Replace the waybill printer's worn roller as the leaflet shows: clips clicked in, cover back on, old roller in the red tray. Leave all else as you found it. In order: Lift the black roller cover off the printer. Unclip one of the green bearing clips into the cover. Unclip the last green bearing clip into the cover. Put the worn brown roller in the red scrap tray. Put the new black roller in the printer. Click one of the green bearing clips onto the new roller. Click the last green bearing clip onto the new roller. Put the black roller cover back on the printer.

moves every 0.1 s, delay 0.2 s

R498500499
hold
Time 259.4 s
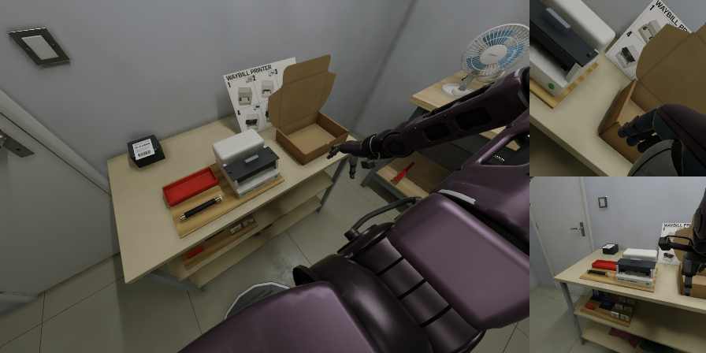C553 R563608342500600500447500585081t513490603i518589604m503590605r489590602l476588586e589509289

Re507506495
Re510508493
hold
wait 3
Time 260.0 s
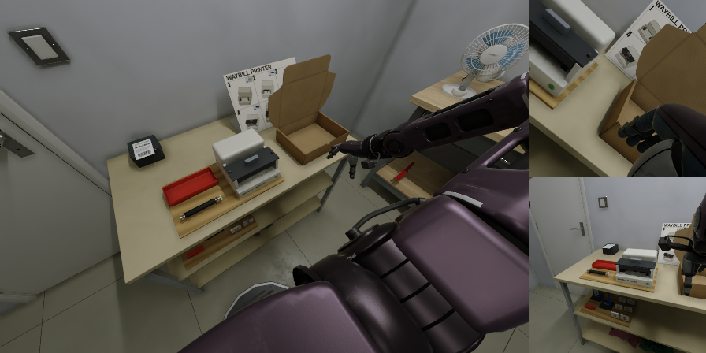C553 R563608342500600500447500585081t513490603i518589604m503590605r489590602l476588586e591511287

hold
R498500498
R498501497499501501500
R497502495498501502500
R495504494497501503500
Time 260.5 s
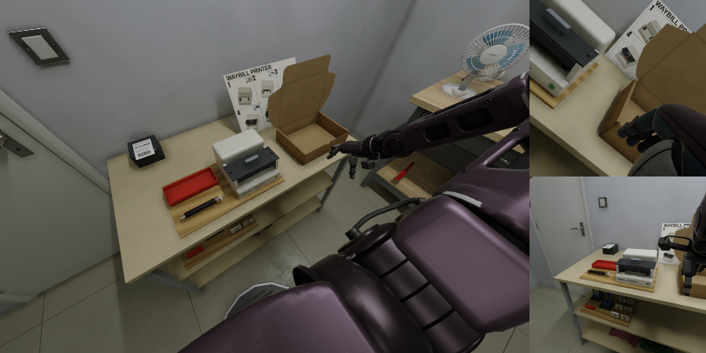C553 R563608341499600499448500585081t513490603i518589604m503590605r489590602l476588586e591510287

R493505492496501504500e521523485
R490506492496501504500e522527484
R487506494496500504500e520530487
R484507495496499503500e517531491
R480506498497499502500e515534494
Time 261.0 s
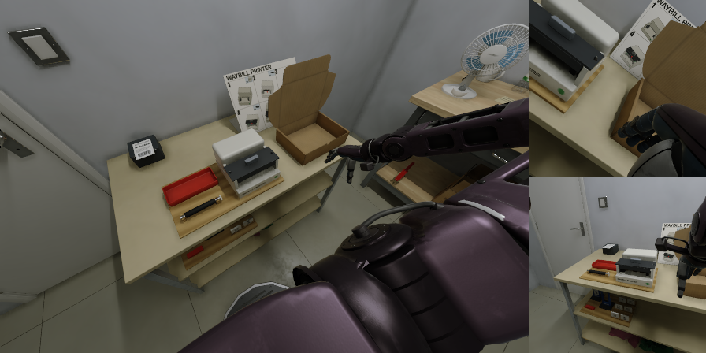C553 R560611338493600493449502586081t513490603i518589604m503590605r489590602l476588586e601521281

R478505501498498501500e512535498
R476503504e508535502
R475501507500498500500e504533507
R475497510501498498500e502530509
R477494512502498497500e499526512
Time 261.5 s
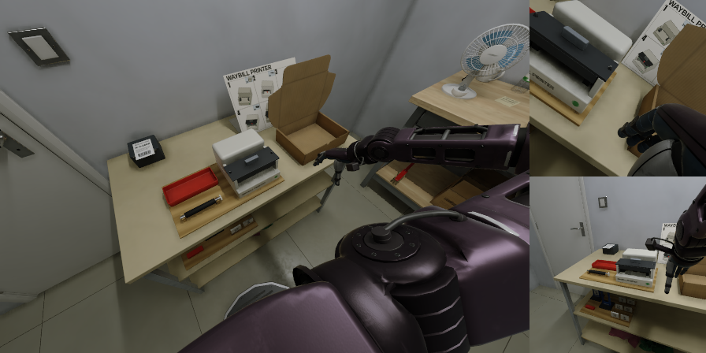C553 R549613339491599490447504584081t513490603i518589604m503590605r489590602l476588586e606537280

R478491513503498496500e498522512
R481489514505499496500e496518513
R483489513505500496500e496514513
R486488512505500497500e495509511
R489490510504500497500e496505510
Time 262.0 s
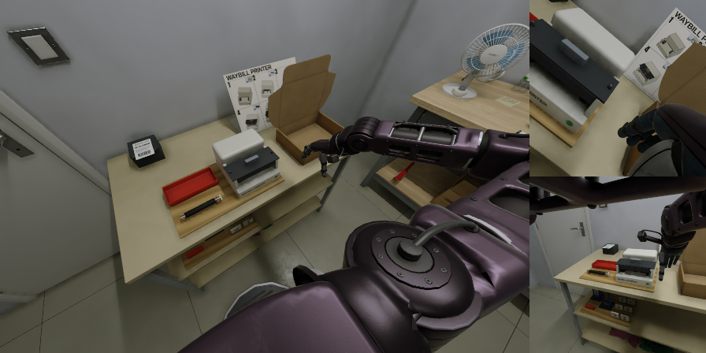C553 R541609344497600495445503583081t513490603i518589604m503590605r489590602l476588586e605547285

R493493507503500498500e497503507
R495495503502500499500e499502504
R498498501
hold
hold
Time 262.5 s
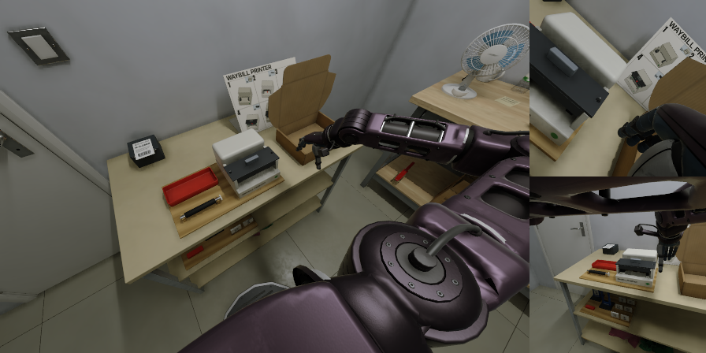C553 R537606348500600500445500583081t513490603i518589604m503590605r489590602l476588586e603550289

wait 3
R498499499
hold
hold
R499500499
hold
hold
Rm500498500
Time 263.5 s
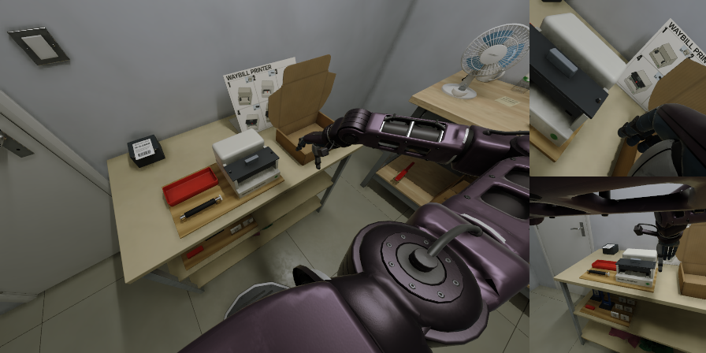C553 R537606348500600500445500583081t513490603i518589604m503590605r489590602l476588586e603550289

Ri498500500m500483498r500489501l500497502
Ri496500500m500460486r500467495l501480506
Ri496500500m501453466r501449473l505453495
Ri497500500m502468462r502458459l506450470
Rm501488473r502480461l504470461
Rr501496482l501493471
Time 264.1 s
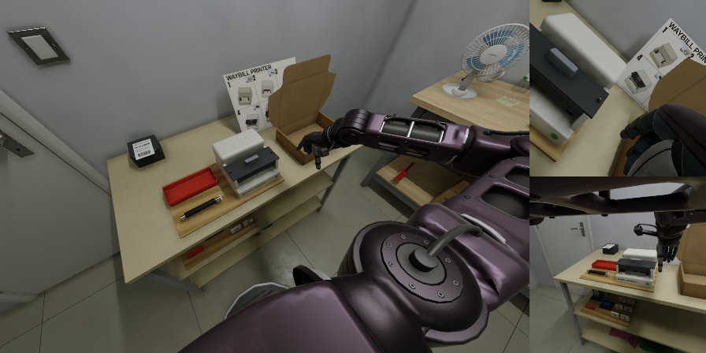C553 R537606348500600500445500583062t513490603i513589604m504539574r491537577l481540580e603550289

hold
Rt500502501i500498501r500500497l500500496
R492501501t500511501i500489501
R483502504t500512501l500500499
R469505508t500511500i500488500
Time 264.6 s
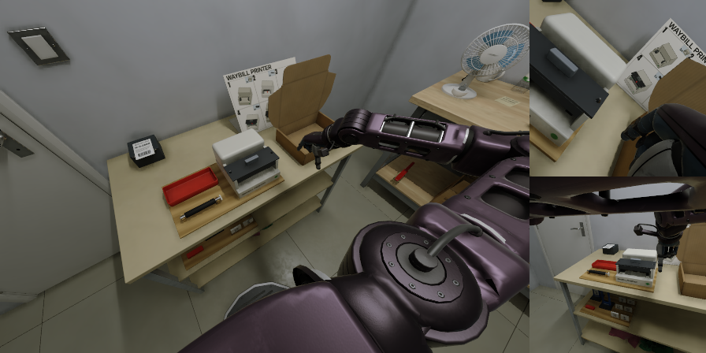C553 R537606348500600500445500583059t513490604i513587604m505537563r492533557l482533551e603550289

R457508512t500507499i500488500
R449509513t500506499i500488500
R446509514500499500500t500510500i500495500
R445509514t500502500i500498500
R445509514501499500500t500514499i501485498m501500498r500501498l500500499e458509536
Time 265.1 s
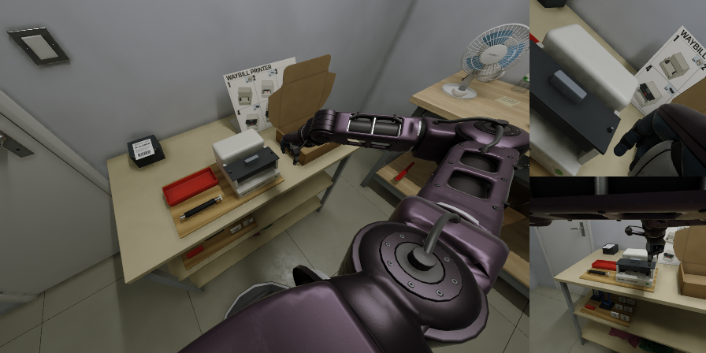C553 R519609353500600499445501583033t513506605i513567605m505537563r492533556l482533550e593553303

R448509513501499500500t500503500i500498500m501500500r500501500l501500500e456508532
R452508512t500501500i499500500e459507526
R462506509t500498500i499506501m500500501r500500501l500500501e466506519
R473504506
R485502502
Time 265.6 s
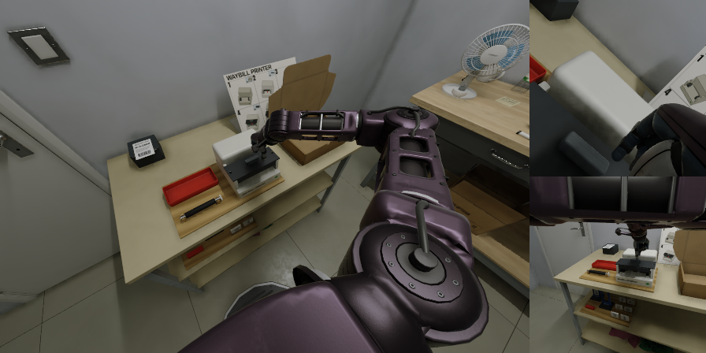C553 R493614359500600499443501582023t513514605i513562605m506537563r492534555l482533550e572557319

hold
hold
R500499499
hold
R500502499t500505500i500494500
R500510499501499500500
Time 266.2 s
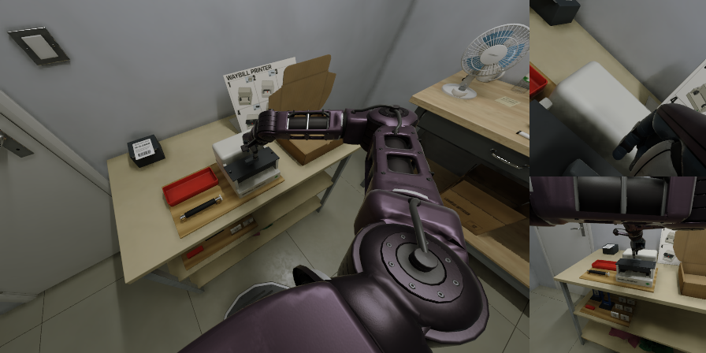C553 R488615360500600500443500583024t513514604i512564606m506537563r492534556l482533550e565559322

R501517500t500505500i500493500
R500519500500499500500t500504500i500494500
R500516499t500504500i501494500
R499509498t500504500i501493500
Rt500504500i501493500
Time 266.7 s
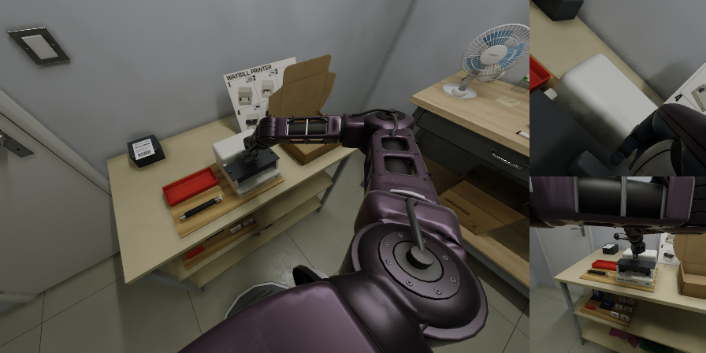C553 R488621360500600500442500582013t513520605i513555606m506537563r492534556l482533550e565562322

Rt500504500i500497500
R500499499t500505500i500500499
Rt500505500
Rt500503499i501493498
Rt500506498i502487497m500500498r500500498l501500498
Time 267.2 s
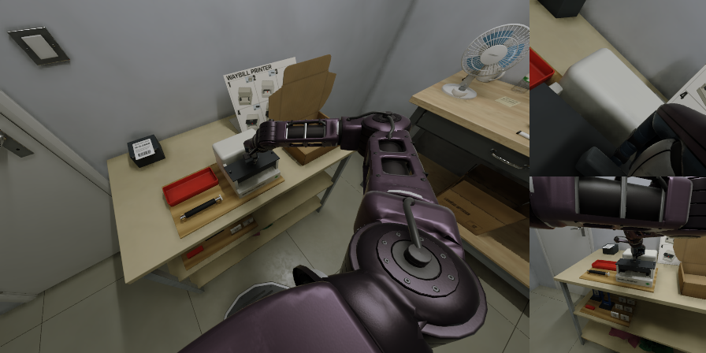C553 R488622360500600500442500582006t513525605i513552606m506537563r492534556l482533550e565562322

Rt500510496i502483495m500500497
Rt501511496i502485495r500500497l501500498
Rt501512496m500500497l501500498
Rr500500498
R500495498m500500497r500500498l500500498
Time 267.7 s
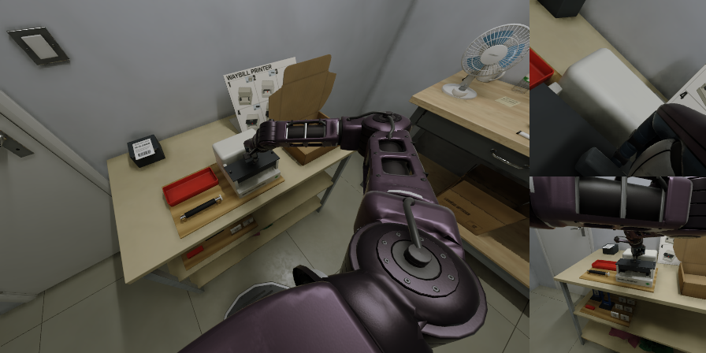C553 R488622360500600500442500582005t513525604i513549606m506537559r492534553l483533548e565562322

R500488498r500500498l500500498
R500477499
R500468499m500500498r500500498l500500498
R496462503
R491461510
R483470523m500500498r500501498l500501499e482485509
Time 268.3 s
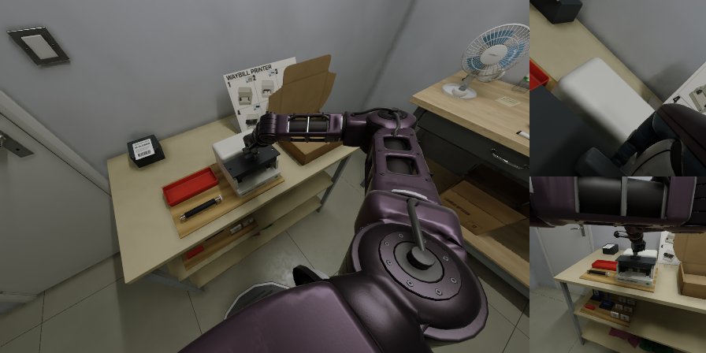C553 R488615360500600500442500582005t513525604i513549606m506537556r492534550l482533545e566559322

R476482534
R472492541
R472497540
R478503532
R485511521m500501499r499501499l500501499
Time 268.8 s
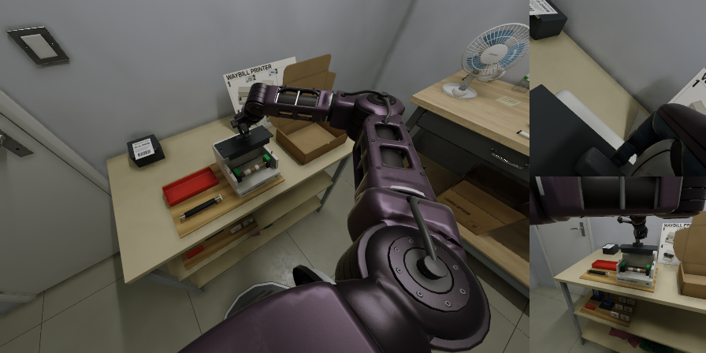C553 R480603373500600500442501582005t513525604i513549606m506537554r492535548l482534543e555554326

R492514510
R497513503
R499508500
R500503499501500500500
hold
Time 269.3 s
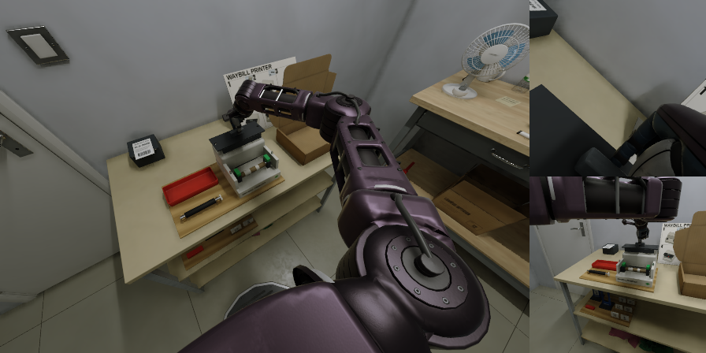C553 R473608383500600500442500582006t513525604i513549606m506538553r491536547l482535542e543557328

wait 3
R500499498
hold
hold
R500500498t501511497i502489496r500501500
Rt501505499i501495499
Rt500499500i500501500r500499500
Rt500497500i500502500r500499500
Rt500495500i499504500
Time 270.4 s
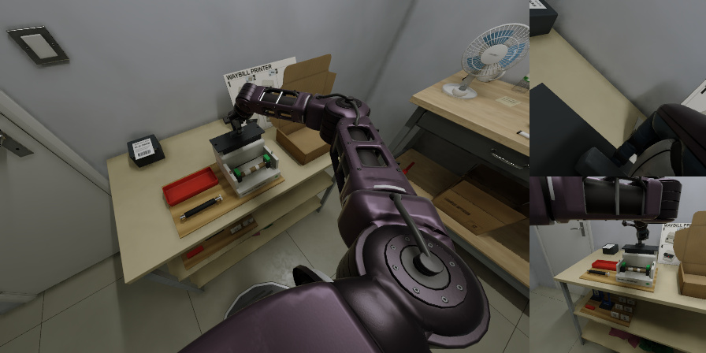C553 R473608383500600501442500582006t513525604i513549606m506538553r491536547l482535542e544557328

Rt500487500i499515499m500500502r500500501l500499502
Rt500483500i500522499m500499505r500499505
Rt500488500i500517499m500499504r500499504l500499505
Ri500508500m499499506l501499503
Rr500500502
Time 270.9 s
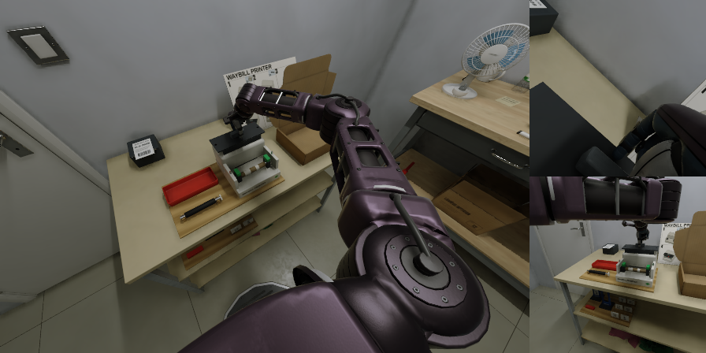C553 R473609383500600500442500582033t513508605i513570605m506537557r492534551l482534545e544557328

Rm500500504l500500501
Rr500500502l500500501
Rl500500501
Rr500500502l500500501
Rl500500501
Rr500500502l500500501
Rl501500501
R499492498l501500501
R499482498
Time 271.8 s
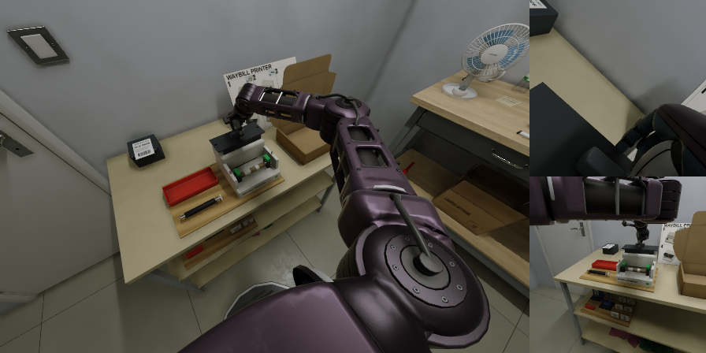C553 R473609383500600500442500582035t513507604i512572606m505537562r492534555l482533549e544557328

R500475494
R501475487
R501483473e515490498
R501492458e521493496
R501500447e523496495
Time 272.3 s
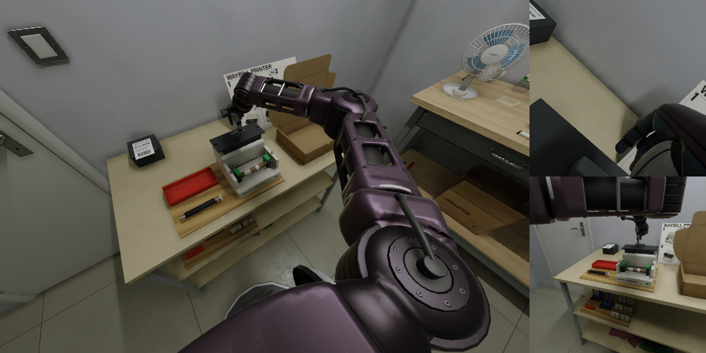C553 R473600379500600501442499582035t513507604i512572606m505537562r492534556l482533550e546554328

R501505442
R501514447
R500525457
R500538473
R499545486
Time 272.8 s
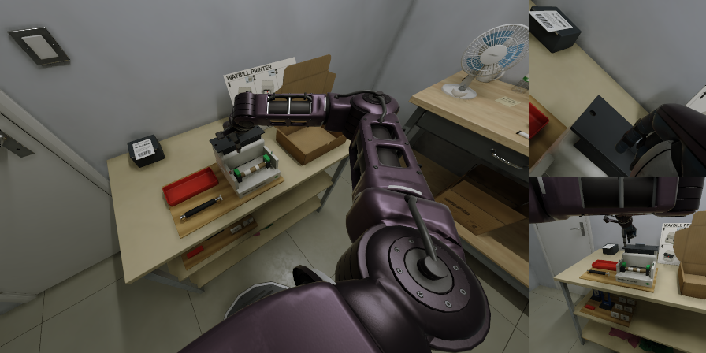C553 R474603356500600501442499582035t513507604i512572606m505537562r492534556l482533550e555554327

R499541495
R500530498
R500517499
hold
hold
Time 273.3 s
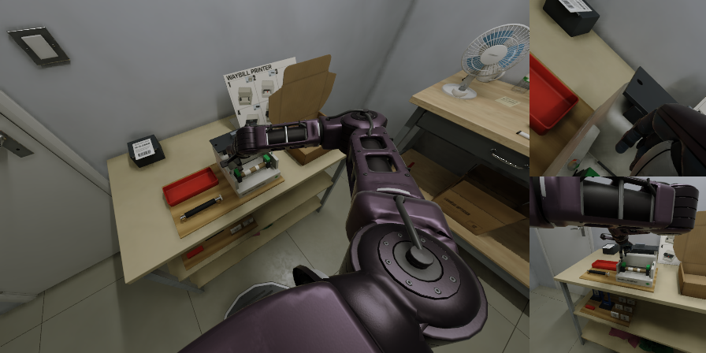C553 R475621350500600500442500582035t513507604i512572606m505537562r492534556l482533550e555563325

hold
R499509499t500505500i500496500e499501500
R499519499
R500522499t500505500i500496500
R500517499t500504500i500495500
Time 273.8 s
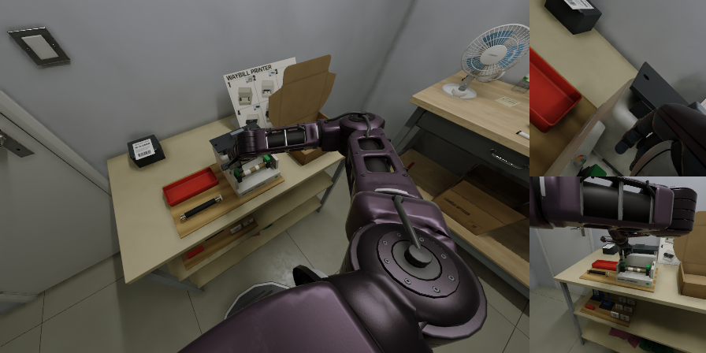C553 R474625351500600500442500582030t513510604i512569606m505537562r492534556l482533550e554565325

R500510499t500504500i500495500
Rt500504500i500495500
Rt500504500i500494500
Rt500504500i500494500
Rt500504500i500494500
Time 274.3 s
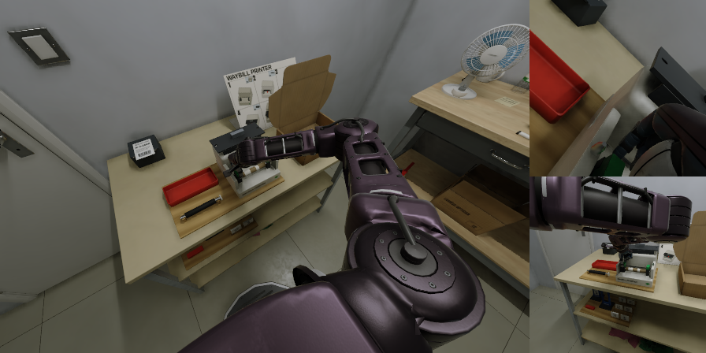C553 R475630351500600500442500582022t513515604i513563606m505537562r492534556l482533550e553568325

Rt499504500i500494500
Rt499504500i500499500
Rt501509498i502488497r500500499
R500500498t503527491i505471488m500500498r500500497l500500498
Rt505541479i508459475m500500497
Rt506543475i509457471
R500498498t506544474i510456470m500500497r500500498l501500498
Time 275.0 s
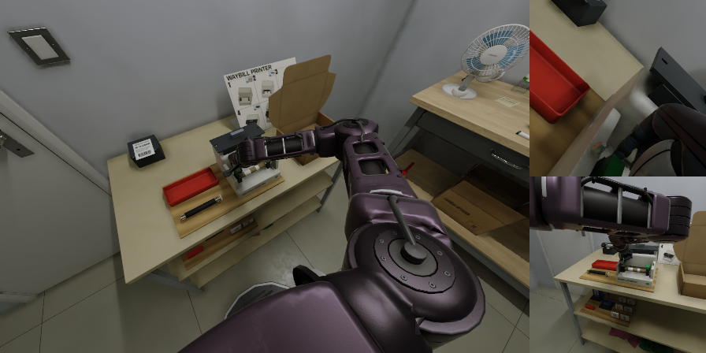C553 R475630351500600500442500582014t513520604i513557606m506537561r492534555l482533549e553568325

R499496499t506543475r500500498
R499496500t505540477i510453470m500500497r500500498l501500498
R499496500i511452469r500500498l500500498
R499496500
R499496500t506539477m500500498r500500498l500500498
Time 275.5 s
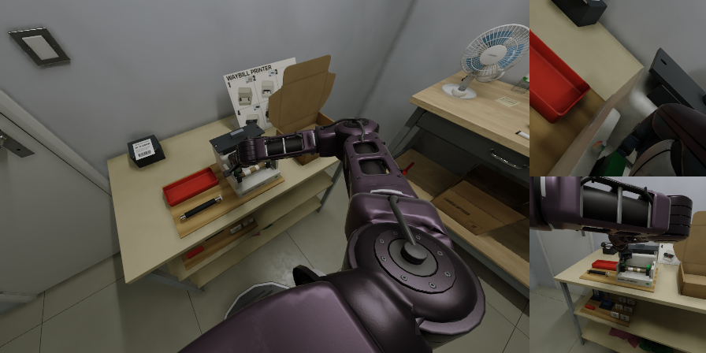C553 R475630350500600500442500582012t513524603i512560605m506537557r492534551l483533546e553567325

R499496500
R499496500
R499495500m500501498r500501499l500501499
R499492500
R500483499
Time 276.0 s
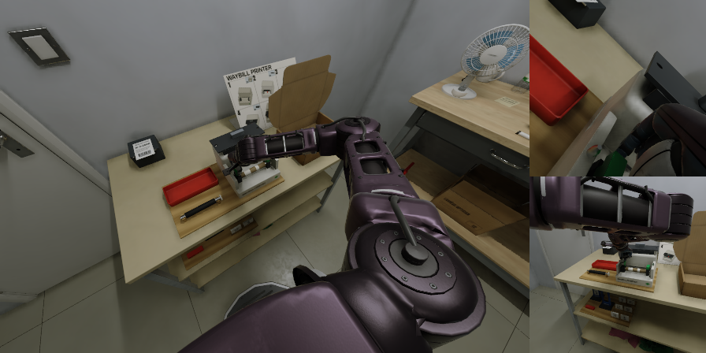C553 R475628350500600500442500582011t513525603i512560605m506537554r492534549l482533544e554566325

R500472498
R499460499t505538478r500501499l500501500
R499450500e503473503
R495449506
R490457515
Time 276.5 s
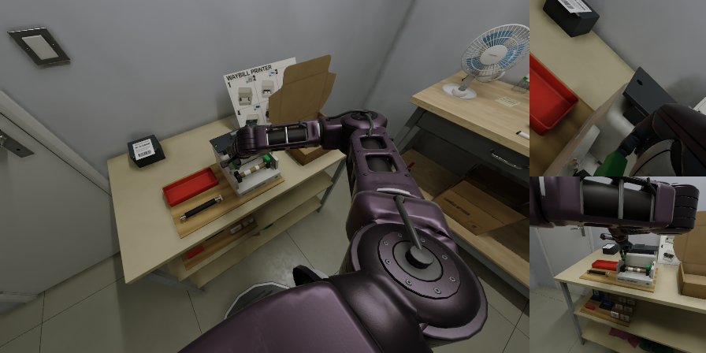C553 R474618351500600501442500582012t513525603i512561605m506538553r492535548l482534543e555562326

R482471527
R476485539
R474495543
R476500539
R482505528
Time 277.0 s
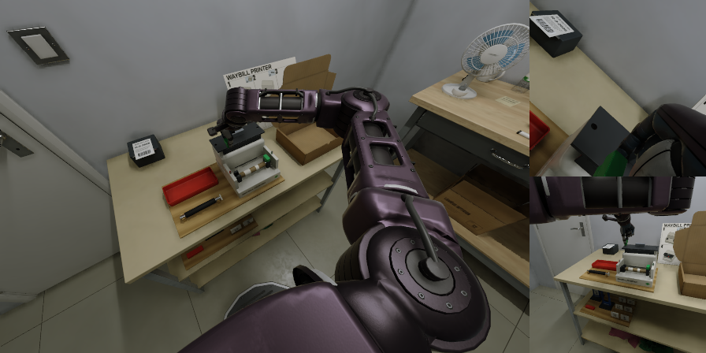C553 R468599361500600500442500582012t513525603i512561605m506538553r492535547l482535543e548553328

R490510515
R496511506
R499507501
hold
hold
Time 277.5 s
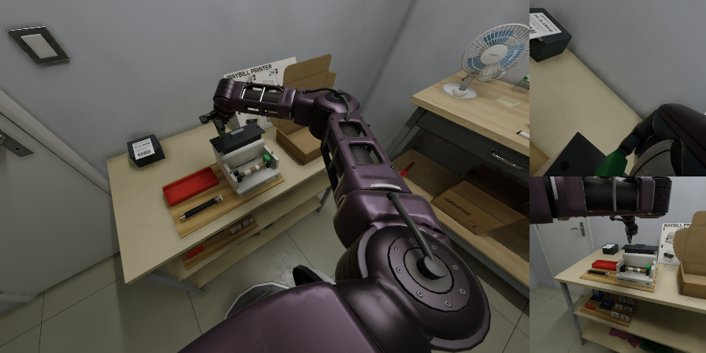C553 R461602373500600500442500582012t513525603i512561605m506538553r492535547l482535543e537555329

hold
hold
R501504497500499501500e503499500
R502508496500498502500
R502509496
R501508497
